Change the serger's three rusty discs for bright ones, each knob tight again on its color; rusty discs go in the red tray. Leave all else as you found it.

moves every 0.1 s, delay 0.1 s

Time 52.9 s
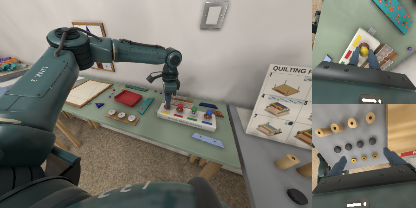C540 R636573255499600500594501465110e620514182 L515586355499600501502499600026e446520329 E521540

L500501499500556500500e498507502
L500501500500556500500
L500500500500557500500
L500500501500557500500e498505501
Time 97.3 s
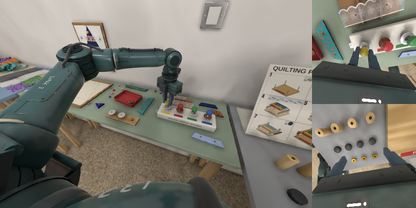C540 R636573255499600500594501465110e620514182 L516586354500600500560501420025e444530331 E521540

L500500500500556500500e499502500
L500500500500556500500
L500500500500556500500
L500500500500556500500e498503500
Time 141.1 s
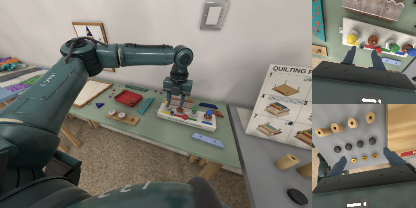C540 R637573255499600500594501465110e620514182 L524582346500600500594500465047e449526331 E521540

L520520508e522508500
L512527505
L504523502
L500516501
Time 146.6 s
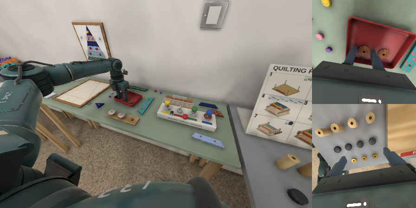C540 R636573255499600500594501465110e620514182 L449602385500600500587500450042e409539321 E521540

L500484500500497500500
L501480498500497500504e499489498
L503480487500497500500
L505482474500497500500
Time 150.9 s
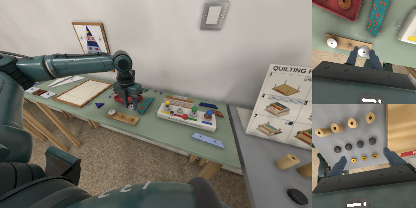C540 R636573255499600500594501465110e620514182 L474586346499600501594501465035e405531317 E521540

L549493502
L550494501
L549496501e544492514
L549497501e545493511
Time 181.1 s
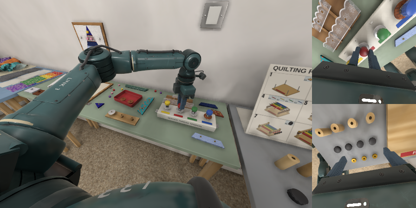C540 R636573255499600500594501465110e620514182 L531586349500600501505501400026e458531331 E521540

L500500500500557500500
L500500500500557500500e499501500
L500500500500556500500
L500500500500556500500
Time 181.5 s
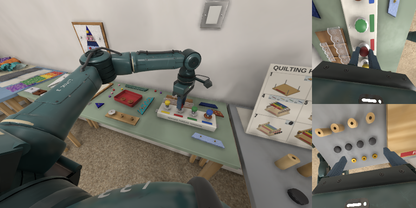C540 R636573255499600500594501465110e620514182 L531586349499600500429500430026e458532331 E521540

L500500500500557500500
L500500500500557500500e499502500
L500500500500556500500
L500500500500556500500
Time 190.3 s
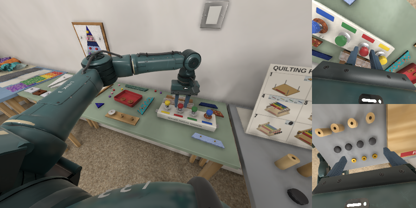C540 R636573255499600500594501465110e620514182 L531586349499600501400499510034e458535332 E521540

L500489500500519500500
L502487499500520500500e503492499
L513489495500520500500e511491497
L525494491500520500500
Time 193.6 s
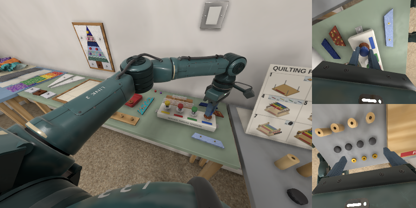C540 R636573255499600500594501465110e620514182 L562587337500600501426500433026e489534322 E521540

L500500501500444500500e500498500
L500500501500444500500
L500500501500444500500e501495499
L500500500500444500500
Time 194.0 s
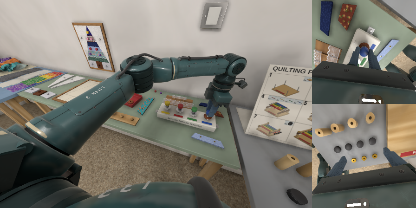C540 R637573255499600500594501465110e620514182 L562587337500600501499501400026e488534322 E521540

L500500500500444500500
L500500500500444500500e501496499
L500500500500445500500
L500500500499444500500
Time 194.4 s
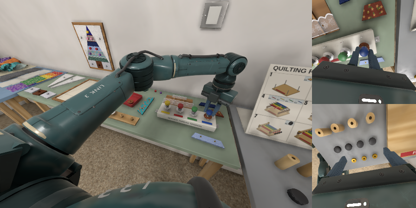C540 R636573255499600500594501465110e620514182 L562586337500600501573501431026e489532321 E521540

L500500500499444500500e500498500
L500500500500444500500
L500500500500444500500e500495499
L500500500500445500500
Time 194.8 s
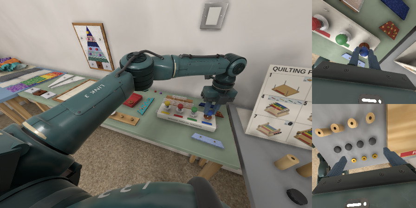C540 R637574255499600500594501465110e620514182 L562587337500600501600500507026e489532321 E521540

L500500500500444500500
L500500500500444500500e501495499
L500500500500444500500
L500500500500444500500
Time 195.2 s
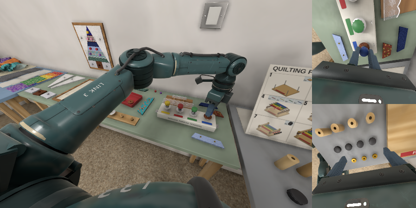C540 R637573255499600500594501465110e620514182 L562587337500600501563500578026e489530321 E521540

L500500500500448500500e501494498
L500500500500468500500
L500500500500488500500
hold
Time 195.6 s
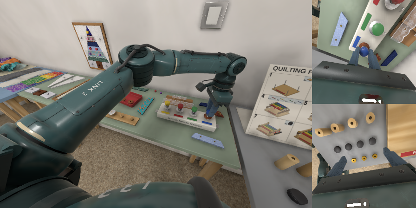C540 R636573255499600500594501465110e620514182 L562586337500600501508499600026e489528320 E521540

hold
L500500500500523500510
L500500500500547500508
L500500500500556500500
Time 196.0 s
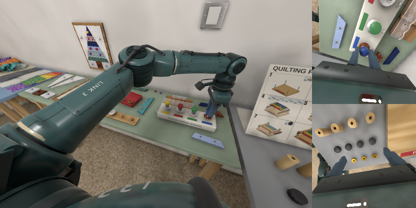C540 R636573255499600500594501465110e620514182 L562586337500600501530499595032e489528320 E521540

L500500501500556500500e500502500
L500500501500557500500
L500500500500556500500
L500500499500557500500
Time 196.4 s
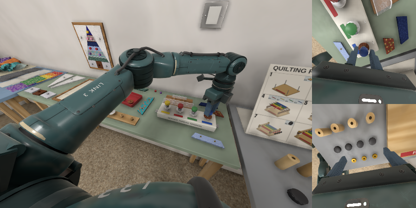C540 R636573255499600500594501465110e620514182 L562586337500600501591500542034e489530321 E521540

L500500500500557500500e500503501
L500500500500557500500
L500501500500556500500
L500501500500556500500e500502500
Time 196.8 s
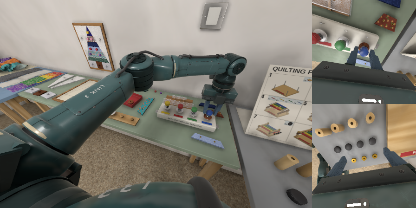C540 R637574255499600500594501465110e620514182 L562587337500600500592501461034e489532321 E521540

L500500500500557500500
L500499500500557500500
L500500500500556500500e500501500
L500500500500557500500
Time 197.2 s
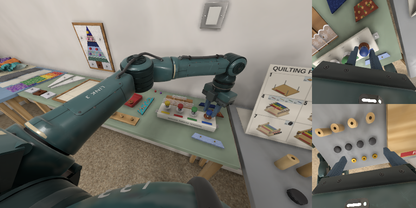C540 R636573255499600500594501465110e620514182 L562587337499600500533500406034e489534321 E521540

L500500500500557500500
L500500500500556500500
L500500500500556500500e499501500
L500500500500557500500
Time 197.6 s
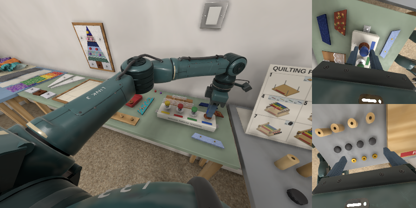C540 R636573255499600500594501465110e620514182 L562587337499600500452500412034e489535321 E521540

L500500500500557500500
L500500500500556500500e499500500
L500500500500556499500
L500500500500556499500
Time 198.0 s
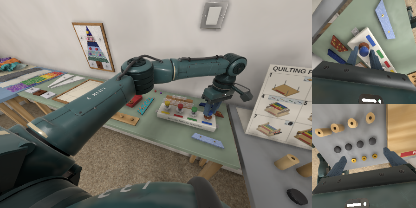C540 R636573255499600500594501465110e620514182 L562587337499600501403499477034e489535321 E521540

L500500501500549500482
L500500501500510500500e501499500
L500500500500468500500
L500500500500448500500
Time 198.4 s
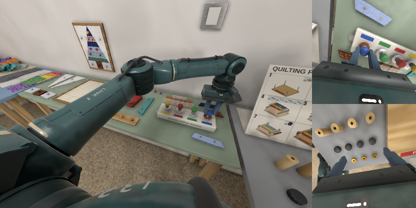C540 R636574255499600500594501465110e620515182 L562587337500600500401500515026e489536322 E521540

L500500500500443500500e500496499
L500500500500443500500
L500500500500443501500
L500500500500443500500
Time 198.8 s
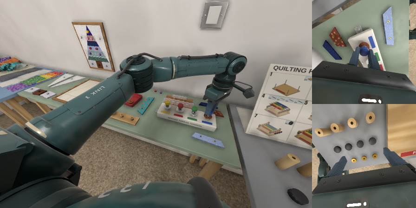C540 R636573255499600500594501465110e620514182 L562586337500600501422500437026e488534322 E521540

L500500500500443500500e501497500
L501500500500443500500
L501500500500444500500e501497499
L501500500500444500500
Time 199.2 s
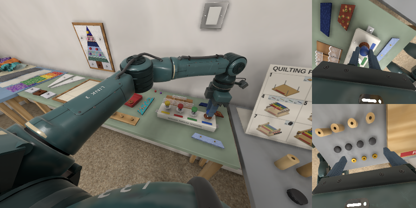C540 R637573255499600500594501465110e620514182 L562586337499600501495501400026e489534322 E521540

L501500501500443500500e501497499
L501500501500444500500
L501500501500444500500e500494498
L501500501500443500500
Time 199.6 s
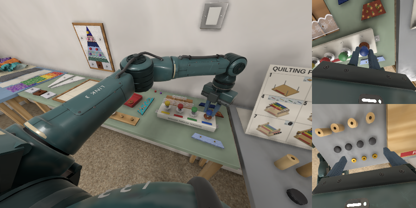C540 R637573255499600500594501465110e620514182 L562587337499600501570501429026e489533321 E521540

L500501501500443500500
L500501501500443500500
L500501501500443500500e500495499
L500501501500443500500
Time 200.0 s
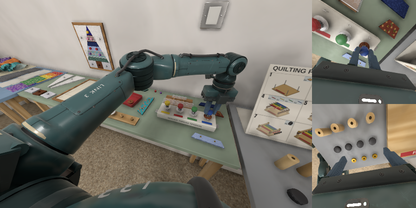C540 R636573255499600500594501465110e620514182 L562586337500600500600500505026e489532321 E521540

L500501501500444500500
L499501501500444500500
L499501501500444501500e500494498
L499501501500443501500
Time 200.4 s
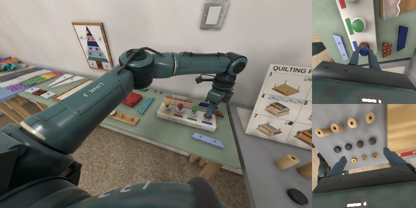C540 R636573255499600500594501465110e620514182 L562586337500600500564500577026e489530321 E521540

L499501501500447501500
L499501501500467501500
L499501500500488501500
hold
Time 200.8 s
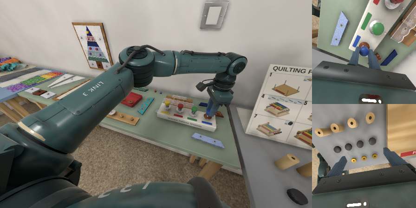C540 R636573255499600500594501465110e620514182 L562586337500600501508499600026e489528320 E521540

hold
L499501500500524500510
L499501500500547500508e499502501
L499501501500556501500
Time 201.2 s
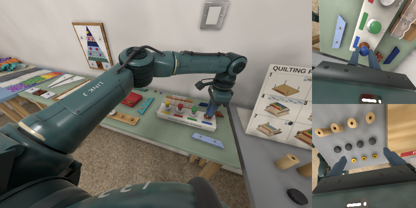C540 R636573255499600500594501465110e620514182 L562586337500600500529500596031e489529320 E521540

L500499500500557500500
L500500499500556500500
L500500500500556500500e500501500
L500500500500557500500
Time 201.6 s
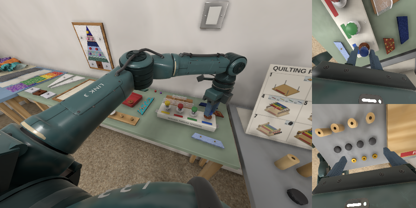C540 R636573255499600500594501465110e620514182 L562587337499600500591500542034e489531321 E521540

L500499500500556500500
L500500500500557500500
L500500501500557500500e500501500
L500500500500557500500
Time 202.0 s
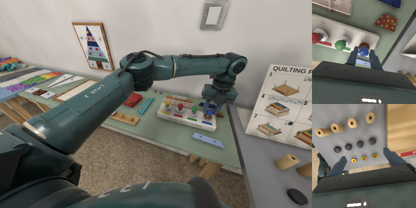C540 R636573255499600500594501465110e620514182 L562586337499600501592501461034e489532321 E521540

L500500500500556500500
L500501500500556500500
L500500500500556500500e500501500
L500500500500557500500
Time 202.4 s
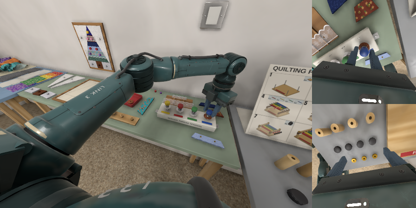C540 R636573255499600500594501465110e620514182 L562586337500600501532501405034e489534321 E521540

L500500500500556500500
L500500500500556500500e500500500
L500500500500556500500
L500500500500556500500
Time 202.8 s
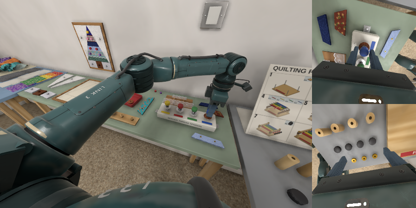C540 R636573255499600500594501465110e620514182 L562586337499600501452500412034e489534321 E521540

L500500500500557500500
L500500500500556500500e500501500
L500500500500556500500
L500500500500556500500
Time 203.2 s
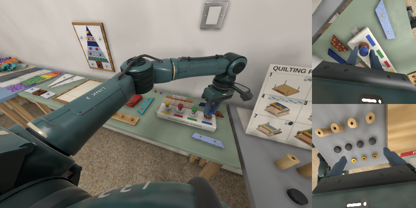C540 R636573255499600500594501465110e620514182 L562586337499600500403499476034e489535322 E521540

L500500500500550500482
L500500500500511500500e499499500
L500500500500469500500
L500500500500447500500e499497500
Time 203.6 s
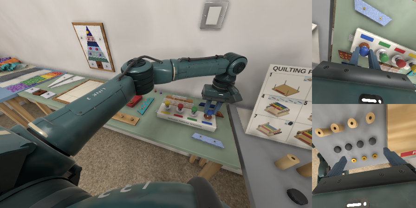C540 R637573255499600500594501465110e620514182 L562587337499600500401499514026e489536322 E521540

L500500500500444500500
L500500500500443500500e500495499
L500500500500444500500
L500500500500444500500
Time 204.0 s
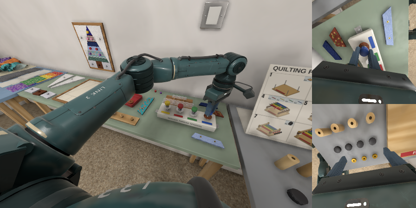C540 R636573255499600500594501465110e620514182 L562586337500600500423500437026e489534322 E521540

L500500500500444500500
L500500500500443500500e500497500
L500500500500443500500
L500500501500443500500
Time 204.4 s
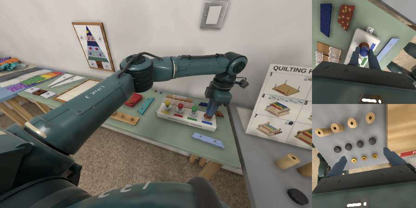C540 R637573255499600500594501465110e620514182 L562586337500600501495501400026e488534321 E521540

L500500501500443500500e501496499
L500500501500443500500
L500500500500443500500
L500500500500444500500e501498500
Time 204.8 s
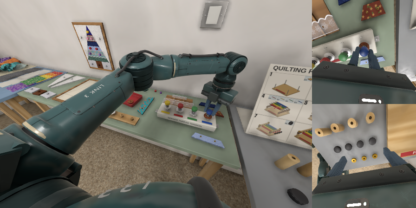C540 R636573255499600500594501465110e620514182 L562586337500600501570501429026e488532321 E521540

L500500500499443500500
L500500501499443500500e501496499
L500500501500444500500
L500500501500443500500
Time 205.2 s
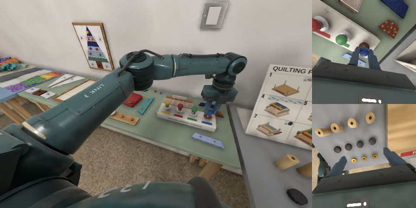C540 R637573255499600500594501465110e620514182 L562586337500600500600500505026e489532321 E521540

L500500501500444500500e501495499
L500500500500444501500
L500500500500444501500
L500500500500443501500e501496498
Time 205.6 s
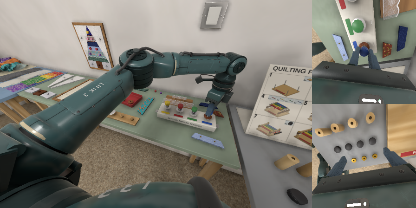C540 R636573255499600500594501465110e620514182 L562586337500600500564500577026e489530321 E521540

L499500500500447500500
L499500500500466500500
hold
hold
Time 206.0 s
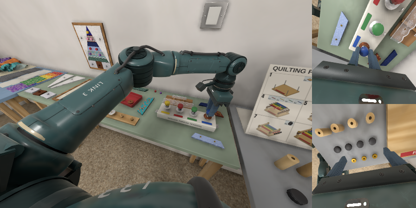C540 R636573255499600500594501465110e620514182 L562586337500600501508499600026e489529320 E521540

hold
L500500500500523501510e501499498
L500500500500547500509
L500500500500557500500
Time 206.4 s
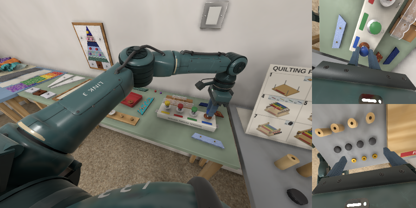C540 R636573255499600500594501465110e620514182 L562586337499600501529499596030e489528320 E521540

L500501500500556500500
L500500500500557500500e500501500
L500500500500556500500
L500500500500556500500
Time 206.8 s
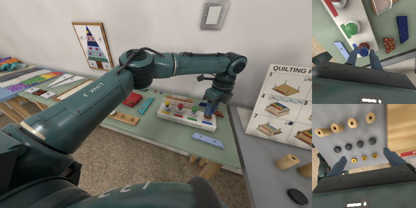C540 R636573255499600500594501465110e620514182 L562586337500600501591500542035e489530321 E521540

L500501500500556500500
L500500501500557500500e500501500
L500500500500557500500
L500499500500557500500
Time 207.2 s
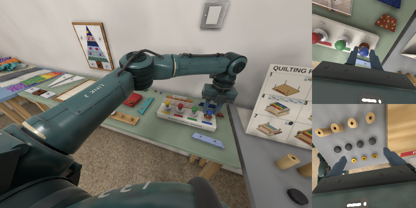C540 R637573255499600500594501465110e620514182 L562586337500600501592501461035e489532321 E521540

L499500500500557500500
L500500500500557500500e500501500
L500500500500556500500
L500500500500556500500
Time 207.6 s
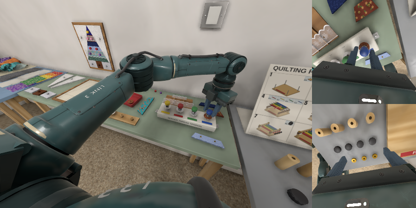C540 R637573255499600500594501465110e620514182 L562586337500600500533501405035e489533321 E521540

L500500500500556500500
L500500500500556500500e500500500
L500500500500557500500
L500500500500557500500
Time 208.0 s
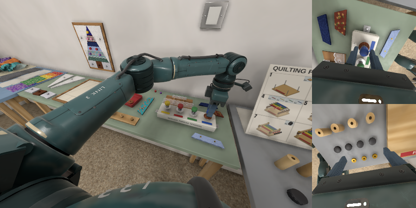C540 R637573255499600500594501465110e620515182 L562586337499600500452500412035e489534321 E521540

L500501500500556500500
L500500500500556499500e500501501
L500500500500557499500
L500499500500557500500
